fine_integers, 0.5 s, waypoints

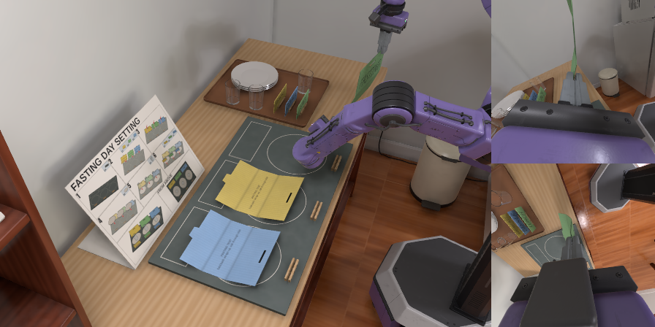R 460 8 347, 0 -1 -100, -100 0 0, 0. L 497 173 165, 1 -100 -4, -84 1 -54, 4. Base. Camera 79 1317 1094, 41 -60 -69, -83 -56 0
45993,802,34685,22153,-22188,113,34,49700,17321,16496,9114,-16433,15929,392,0,0,0

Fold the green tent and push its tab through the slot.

46064,797,34692,22265,-22145,138,0,50421,17329,16896,8260,-17258,16714,11,0,0,0
